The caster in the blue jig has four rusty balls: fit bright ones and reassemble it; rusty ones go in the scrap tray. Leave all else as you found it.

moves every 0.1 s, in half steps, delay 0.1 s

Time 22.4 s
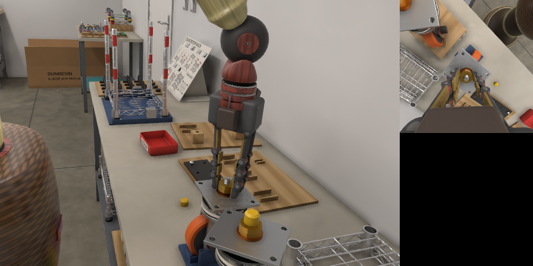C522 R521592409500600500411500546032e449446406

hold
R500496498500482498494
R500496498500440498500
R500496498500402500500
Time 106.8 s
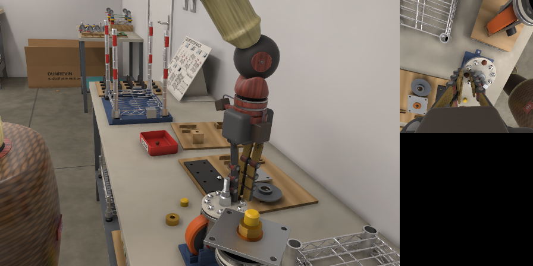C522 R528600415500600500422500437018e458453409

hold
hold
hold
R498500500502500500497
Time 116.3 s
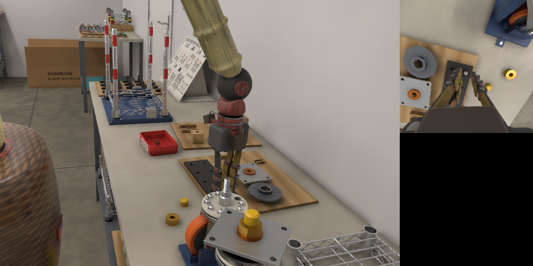C522 R524623455500600500422500437024e466469432

R498496498
hold
R498498498
R498508498
R498518498
R498524498
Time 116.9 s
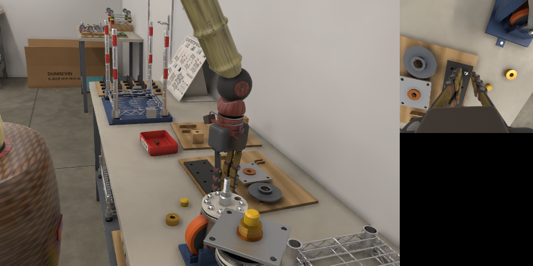C522 R524624455500600500422500437024e467470432

R500522500
R498514498
R498504498
hold
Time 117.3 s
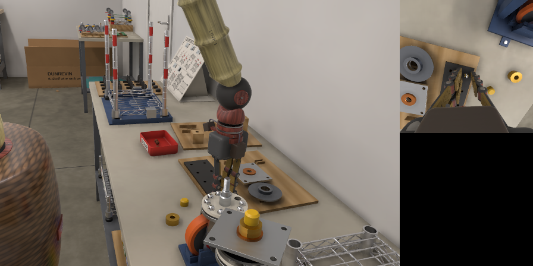C522 R524629456500600500422500437024e469473433

hold
R498496498500500500486
hold
hold
hold
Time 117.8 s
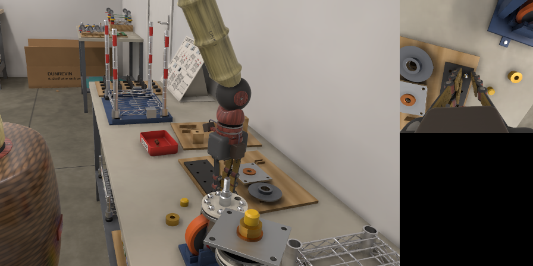C522 R524629455500600500422500437024e469473433

hold
hold
hold
hold
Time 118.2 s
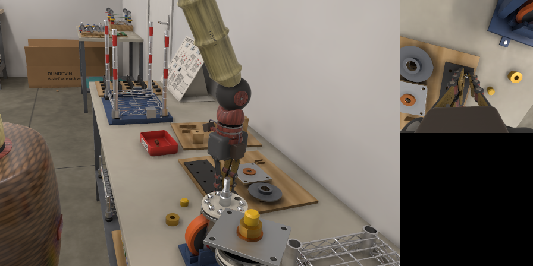C522 R524629455500600500422500437012e469473433

R498490498500500500497
R498478498
R500452498
R500422498
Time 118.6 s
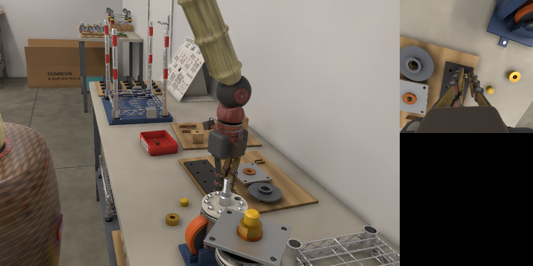C522 R524627455500600500422500437012e468472433

R500394494
R499374486
R502364472
R503362454
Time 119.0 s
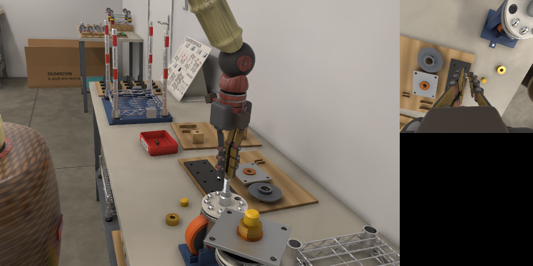C522 R524606454501600500422500437012e460460429

R504376432
R508392410
R509416392
R511442380
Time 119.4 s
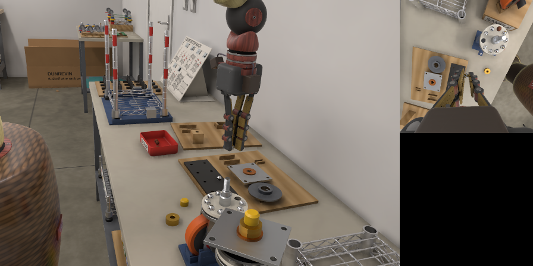C522 R525584443501600500422501437012e448447419

R509472384
R508494398
R505520426
R503550454
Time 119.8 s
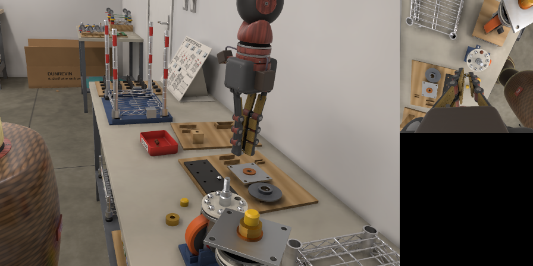C522 R527577421500600501422500438012e445443410

R499570478
R499578492
R496568498
R496550498500500498500
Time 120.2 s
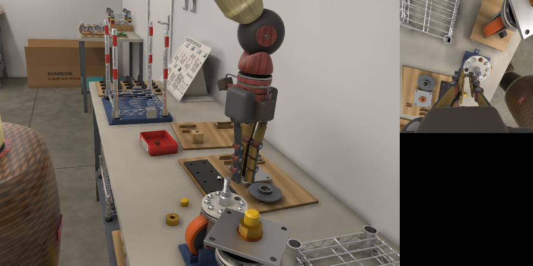C522 R528591415499600500422499438012e452448408

R496534498
R498528498
R498522498
hold
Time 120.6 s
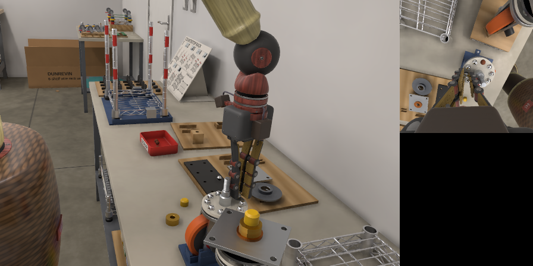C522 R528599415500600500422500438012e456453408

R500500500
hold
hold
hold
R498496498500500500506
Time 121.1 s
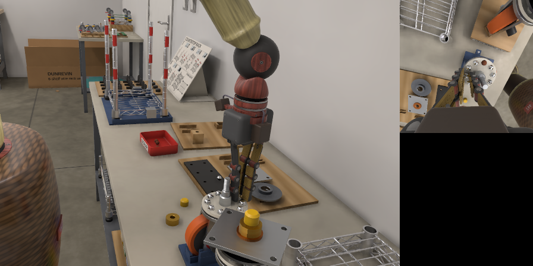C522 R528600415500600500422500437012e457454408

hold
hold
hold
hold
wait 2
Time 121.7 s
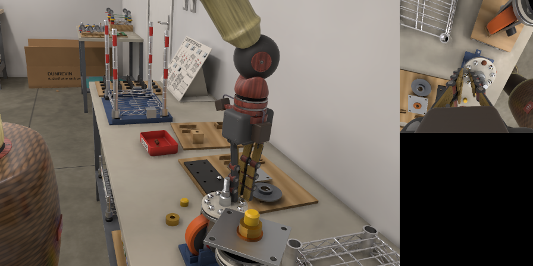C522 R528600415500600500422500437018e457453408

hold
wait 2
R498492498
R498480498
R500468498500508500500
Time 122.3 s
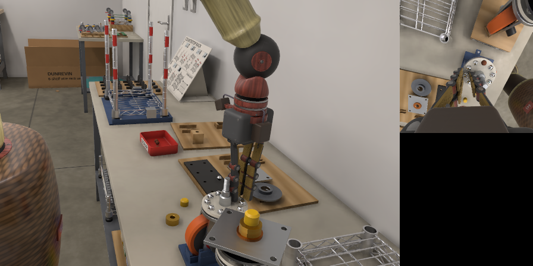C522 R528600415500600500422500437018e457453408

R502464494500522500500
R509474489500544500500
R515486481500572500500
R514496473500594500500
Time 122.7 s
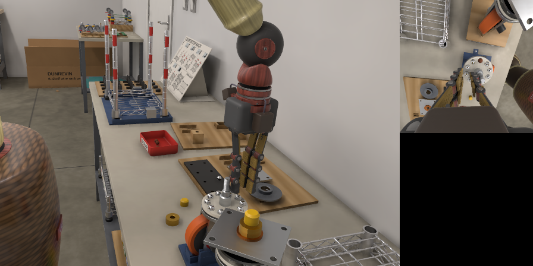C522 R529595414500600500414500450018e455451408

R506498464500608500500
R494498462500612500500
R486496461500614500500
R480496467500612500500
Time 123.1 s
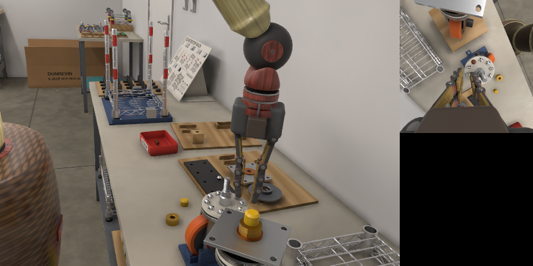C522 R530594406500600500404500528018e456451405

R476496470500610500500
R475498478498600500500
R475500486498584500500
R480508495498560500500
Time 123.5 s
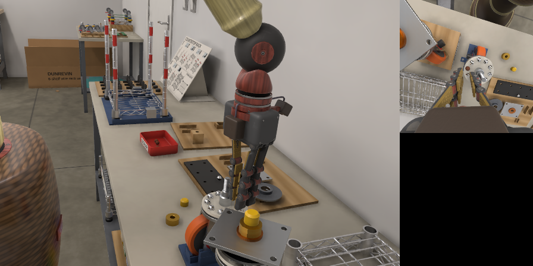C522 R527594401500600500441500580018e453450402

R486518499500536500500
R492526500500516500500
R496526500500506500500
R498518500
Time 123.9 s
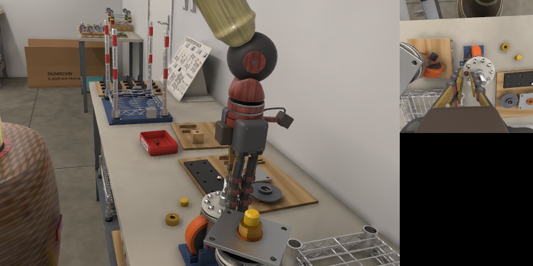C522 R524599401500600500468500595018e454451402

R498508500
hold
hold
R498500500500500500492
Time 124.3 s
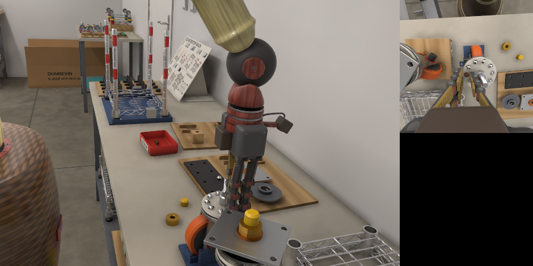C522 R524600401500600500468500595018e455452402

hold
hold
hold
hold
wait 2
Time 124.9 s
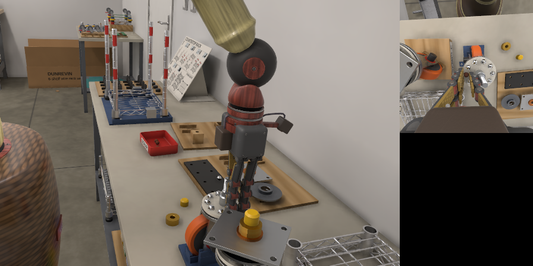C522 R524601401500600500468500595013e455452402

R498500498
R498500498500498500497
hold
hold
R498488498
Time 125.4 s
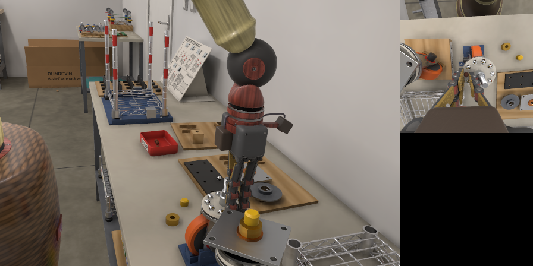C522 R524601401500600500468500595012e455452402

R498474498
R498450500
R498430500
R498416500
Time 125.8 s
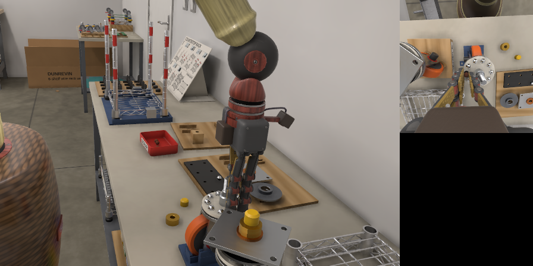C522 R524598401500600500467500595012e452450402

R496414504
R491426523500496500500
R483446551500490502500
R470468588500482502500
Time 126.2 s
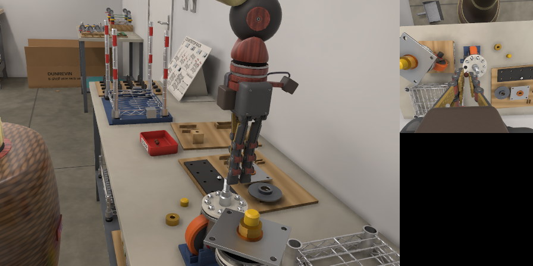C522 R523580402501600500467500594012e443443403

R459482618500476500500
R452492633500472500500
R449494639500472500500
R449498639502472502500
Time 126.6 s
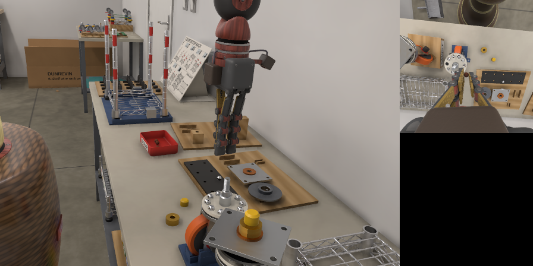C522 R518576420500600499455501589012e436439411

R451498639502472500500
R451498639504472500500
R451498639504470500500
R449500639504470502500
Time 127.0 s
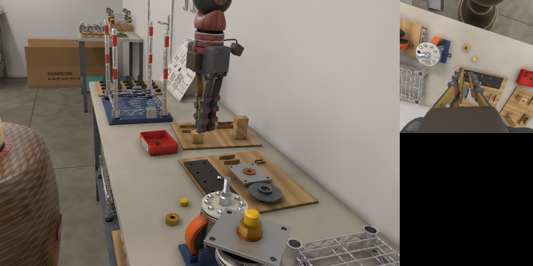C522 R507576452501600499437502577012e432439421

R451502639502472502500
R451506639502472500500
R451510637504472500500
R451516637504470500500
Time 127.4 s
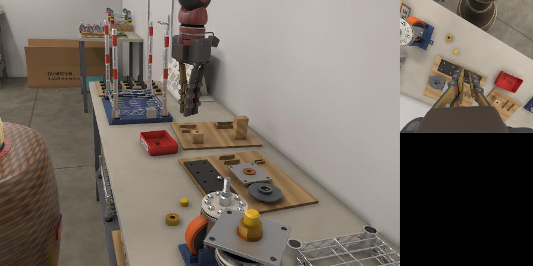C522 R497577480501600498423501563012e431441433

R451522637504472502500
R452532635502472502500
R454542633502472500500
R456554628504474500500
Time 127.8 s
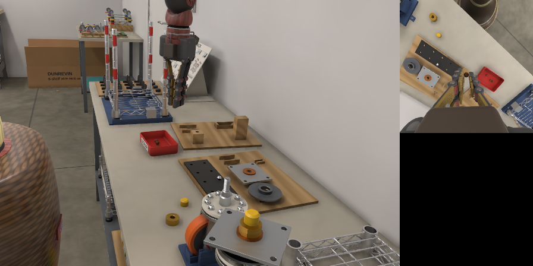C522 R487582508500600499412501547012e432447447

R458568620504476500500
R463588606504478500500
R468606590504480500500
R476620565502486500500
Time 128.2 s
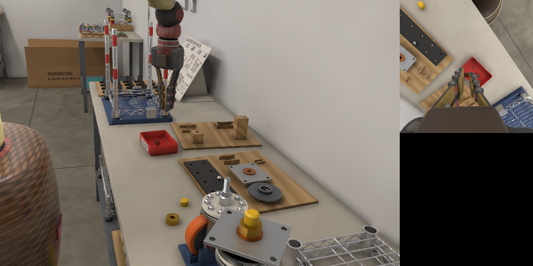C522 R480593530500600499406501533012e433459465

R483622541502490500500
R491610517
R498590504
R500566498
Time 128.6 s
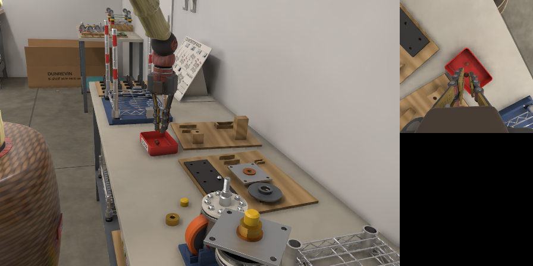C522 R475619543500600498403500523012e437476479

R500548496
R500524498
R498508498
hold
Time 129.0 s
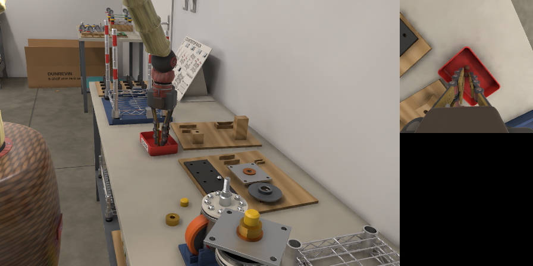C522 R475630543500600499403500524012e439483482

hold
hold
R500498498502500500512
hold
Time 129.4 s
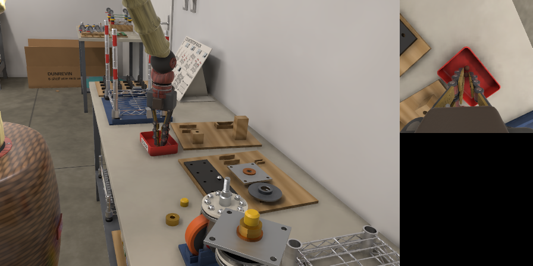C522 R475630543500600500403500524012e439483482

hold
R498494498
hold
hold
